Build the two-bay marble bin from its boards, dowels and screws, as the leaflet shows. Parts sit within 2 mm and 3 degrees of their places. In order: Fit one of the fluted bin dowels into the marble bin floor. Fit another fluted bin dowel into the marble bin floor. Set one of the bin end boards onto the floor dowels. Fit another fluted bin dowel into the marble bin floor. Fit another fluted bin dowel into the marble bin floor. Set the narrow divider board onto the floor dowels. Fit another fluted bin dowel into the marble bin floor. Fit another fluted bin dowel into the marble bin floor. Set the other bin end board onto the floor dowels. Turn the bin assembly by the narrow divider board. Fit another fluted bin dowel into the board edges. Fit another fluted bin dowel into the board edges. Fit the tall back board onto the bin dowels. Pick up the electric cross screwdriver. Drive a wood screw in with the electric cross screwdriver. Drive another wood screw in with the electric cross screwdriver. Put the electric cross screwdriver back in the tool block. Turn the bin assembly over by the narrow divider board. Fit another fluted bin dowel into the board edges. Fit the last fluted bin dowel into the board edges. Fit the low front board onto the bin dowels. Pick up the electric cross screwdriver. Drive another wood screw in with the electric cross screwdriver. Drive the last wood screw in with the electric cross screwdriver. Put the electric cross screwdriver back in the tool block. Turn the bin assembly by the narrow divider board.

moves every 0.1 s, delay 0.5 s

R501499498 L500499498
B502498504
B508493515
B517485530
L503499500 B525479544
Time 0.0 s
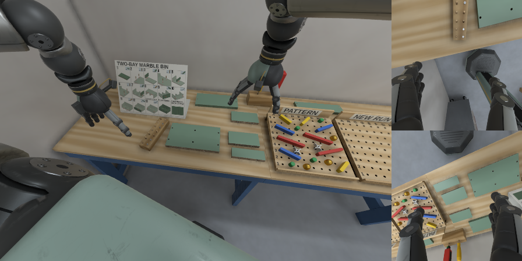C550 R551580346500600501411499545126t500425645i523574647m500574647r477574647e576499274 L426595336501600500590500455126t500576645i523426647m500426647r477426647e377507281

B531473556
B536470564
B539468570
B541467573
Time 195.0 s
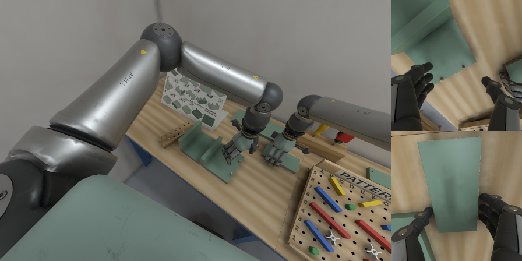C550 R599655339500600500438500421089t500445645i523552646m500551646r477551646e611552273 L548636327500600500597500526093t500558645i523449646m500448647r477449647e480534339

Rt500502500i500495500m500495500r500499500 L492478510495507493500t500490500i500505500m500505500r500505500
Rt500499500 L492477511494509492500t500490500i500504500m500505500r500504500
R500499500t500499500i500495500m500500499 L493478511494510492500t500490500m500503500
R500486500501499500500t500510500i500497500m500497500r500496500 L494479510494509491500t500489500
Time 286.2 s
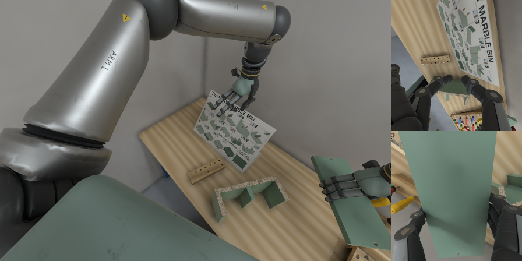C550 R626625281500600500400500504114t500432645i523563647m500564647r477564647e638534212 L547602363500600500596500527017t500518645i523398629m500484647r477398629e479514332

R468503493500468501500
R467507495500468500500
R466508496500468500500e497494520
R464511497499467501500e496493526
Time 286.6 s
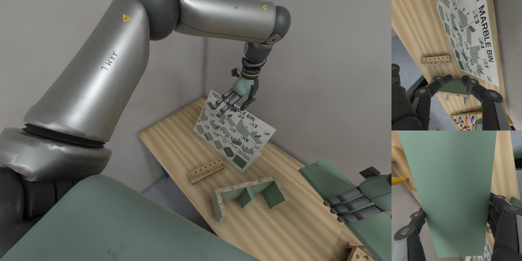C550 R616620274501600500410501457114t500432645i523563647m500564647r477564647e637530208 L547602363500600500596500527017t500518645i523398629m500484647r477398629e479514332

R463512498500468501500e494496530
R461513498500468500500
R459515498500468500500
R459519498500470501500
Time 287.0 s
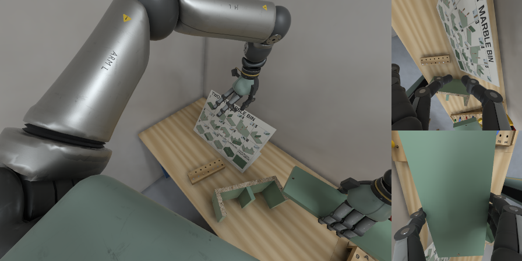C550 R603622272501600500441500419114t500432645i523563647m500564647r477564647e637529213 L547602363500600500596500527017t500518645i523398629m500484647r477398629e479514332

R464521499500475501500
R477520499500484500500
R490517499500493500500
R498509498
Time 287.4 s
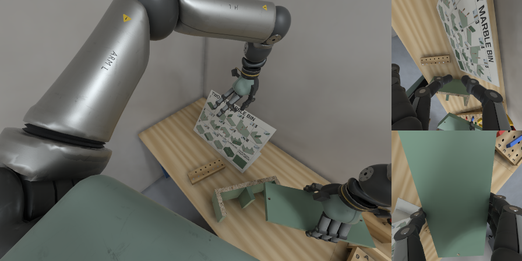C550 R590627271501600500480500402114t500432645i523563647m500564647r477564647e635528224 L547602363500600500596500527017t500518645i523398629m500484647r477398629e479514332

hold
hold
hold
hold
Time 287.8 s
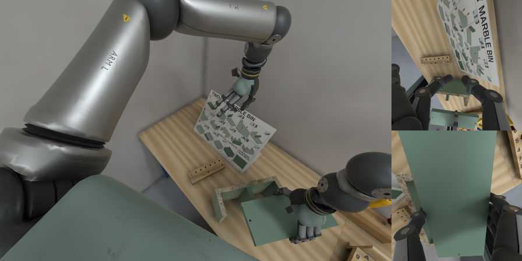C550 R575638271501600500518499402114t500432645i523563647m500564647r477564647e631532242 L547602363500600500596500527017t500518645i523398629m500484647r477398629e480514331

hold
R499499501
R499499501
hold
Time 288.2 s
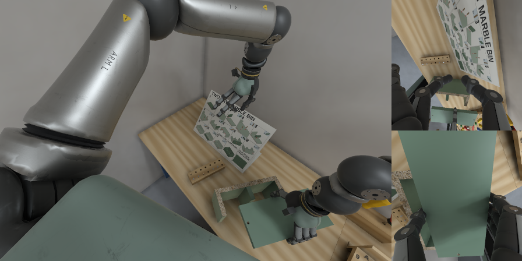C550 R575640271500600500518500402114t500432645i523563647m500564647r477564647e631533242 L547602363500600500596500527017t500518645i523398629m500484647r477398629e479514332

hold
R487500510
R476503520501499500500
R470504526
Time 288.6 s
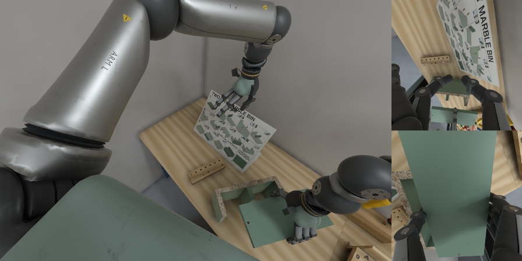C550 R575640271500600500518500402114t500432645i523563647m500564647r477564647e631533242 L547602363500600500596500527017t500518645i523398629m500484647r477398629e479514332

R470504526
R472504524
R475504521501500501500
R482503514
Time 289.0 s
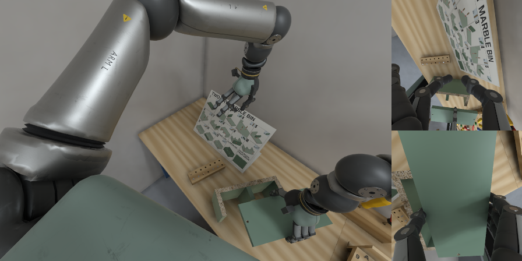C550 R572641275500600500518500402114t500432645i523563647m500564647r477564647e627534250 L547602363499600500596500527017t500518645i523398629m500484647r477398629e479514332

R490501508
R496500503
R498500500
hold
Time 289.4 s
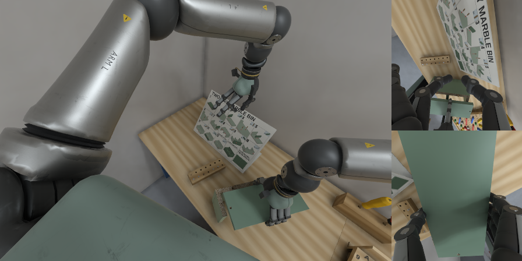C550 R561643285500600500519500402114t500432645i523563647m500564647r477564647e618536263 L547602363500600500596500527017t500518645i523398629m500484647r477398629e480514331

hold
hold
hold
hold
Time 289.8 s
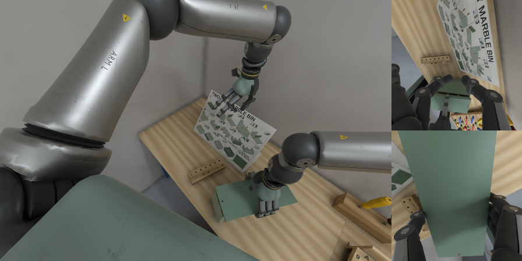C550 R557645289500600501519501402114t500432645i523563647m500564647r477564647e616537266 L547602363500600500596500527017t500518645i523398629m500484647r477398629e479514332

R500498498
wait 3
R499499499
R500500500
R500501500499500499500e497499503
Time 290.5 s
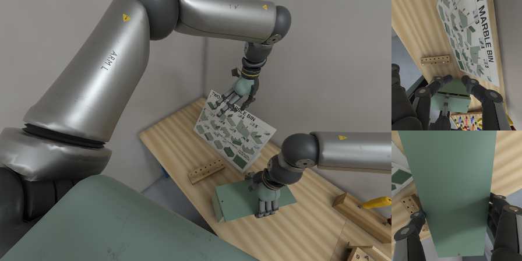C550 R557645289500600501519501402114t500432645i523563647m500564647r477564647e616537266 L547602363500600500596500527017t500518645i523398629m500484647r477398629e479514332

R500501499e497499503
R499501499t500545501i500472502r500472502e499501501
R499502499e501504500
R499502499e501502500
R499501499e499501501
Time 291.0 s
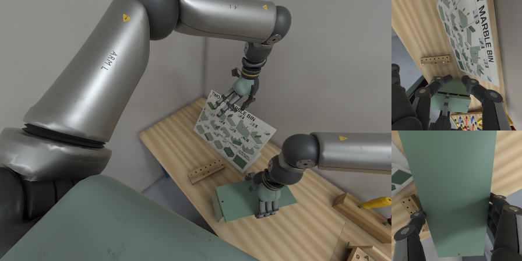C550 R558645289500600501519501402114t500432645i523563647m500564647r477564647e616537266 L547602363500600500596500527017t500518645i523398629m500484647r477398629e479514332

R499502499e500502501
R499503499e500503501
R499503499e500503501
R499504499e499504502
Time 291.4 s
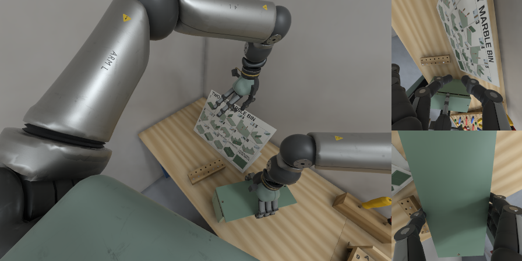C550 R558647289500600500519500402114t500432645i523563647m500564647r477564647e616538267 L547602363500600500596500527017t500518645i523398629m500484647r477398629e480514332

R499505499e500504502
R499498500500500500500
hold
hold
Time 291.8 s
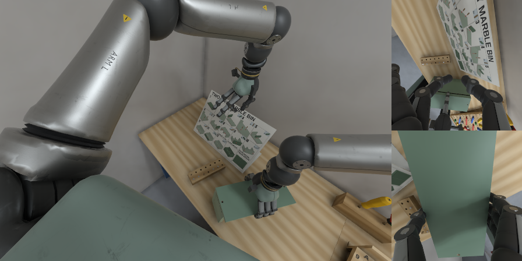C550 R558648289500600501519501402114t500432645i523563647m500564647r477564647e616539267 L547602363500600500596500527017t500518645i523398629m500484647r477398629e480514332

R499498499
hold
hold
Rt500543502i500474502m500474502r500474502
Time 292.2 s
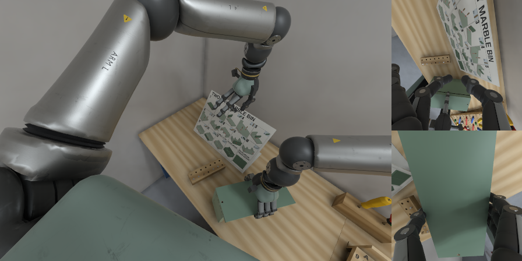C550 R558648289500600501519501402114t500432645i523563647m500564647r477564647e616539267 L547602363500600500596500527017t500518645i523398629m500484647r477398629e480514332

R499500500499501500500t500520503i500487502m500488502r500487502
Rt500499500i500500501m500500501r500500501
Ri500501500m500501500r500501500
R499500499500500500500i500501500
Rt500500501m500501500r500501500
R499499499t500500501i500501500
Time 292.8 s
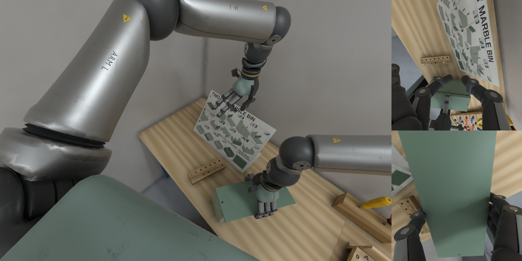C550 R558648289500600501519501402114t500432645i523563647m500564647r477564647e616539267 L547602363500600500596500527017t500518645i523398629m500484647r477398629e479514332

R499494499t500496500i500505500m500505500r500505500
R500488499499500500500t500493499i500508500m500507500r500507500
R500486498t500495500i500507500
R500487495t500498500
R501491489m500501500
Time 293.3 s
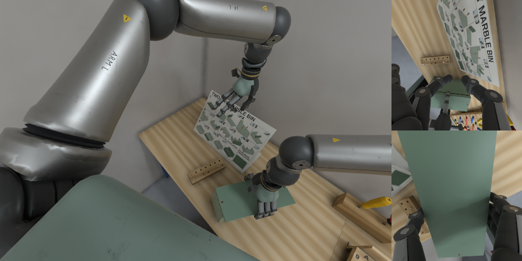C550 R558648289500600500519500402120t500429645i523566647m500566647r477566647e616539267 L547602363500600500596500527017t500518645i523398629m500484647r477398629e480514332

R502495485
R503498484
R502499486
R501499491
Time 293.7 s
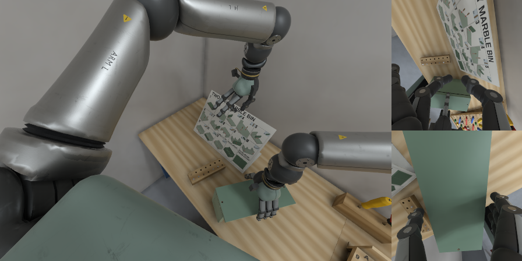C550 R558644289500600500519500402126t500423645i523573647m500573646r477573647e616537266 L547602363500600500596500527017t500518645i523398629m500484647r477398629e480514332

R500499496
R499499498
hold
hold
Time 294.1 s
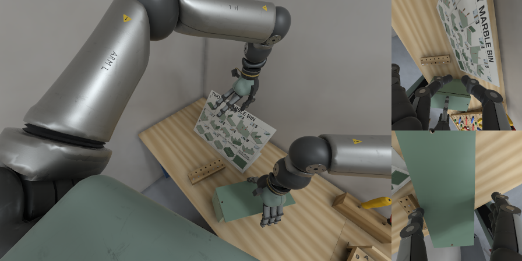C550 R559642283500600500519500402126t500424645i523574647m500574646r477574647e619535262 L547602363500600500596500527017t500518645i523398629m500484647r477398629e479514332

R499503499500499499500
R500506498
R500507498
R499506498501500500500
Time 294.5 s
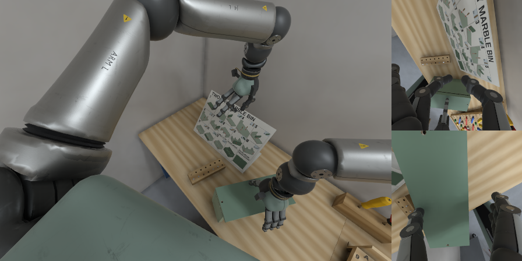C550 R559642281500600499518500402126t500424645i523574647m500574646r477574647e620535262 L547602363500600500596500527017t500518645i523398629m500484647r477398629e480514332

R499507498
R499509498t500501500
R500510498
R500511498
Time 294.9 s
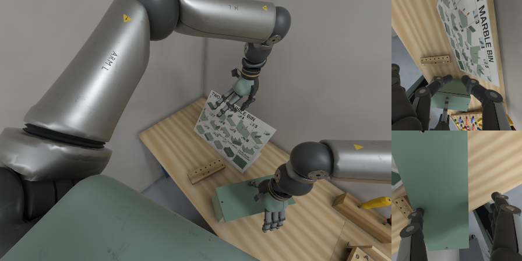C550 R559644281501600499519499402126t500424645i523574647m500574646r477574647e619537263 L547602363500600500596500527017t500518645i523398629m500484647r477398629e480514332

R500512498t500504502
R500513498t500506503
R500515497t500508504
R500515497t500511505
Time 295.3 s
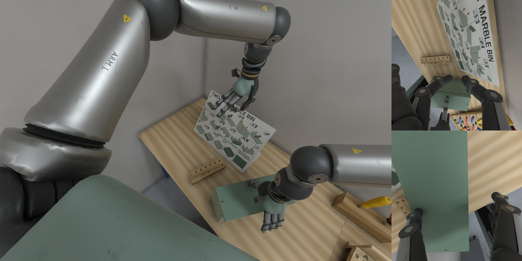C550 R559646281500600503519503402126t500422644i523574647m500574646r477574647e620538263 L547602363500600500596500527017t500518645i523398629m500484647r477398629e480514332

R500514497t500514507
R500512497t500518509
Rt500521510
Rt500524511
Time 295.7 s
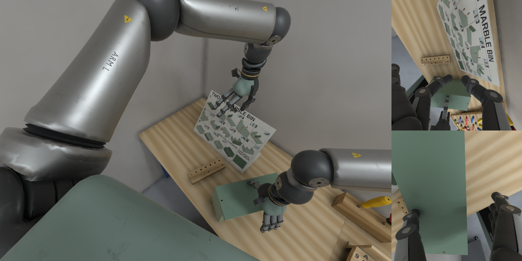C550 R560648282500600506519506402126t500417641i523574647m500574646r477574647e621540262 L548602363500600500596500527017t500518645i523398629m500484647r477398629e480515333

R500508498t500520509i500498500m500498500r500498500
R500496500t500518506i500494500m500494500r500495500e489491511
R502483503490500498500t500518505i500491500m500491500r500492500e492481506
R519477504492503498500t500515502i500490500m500490500r500490500e506479487
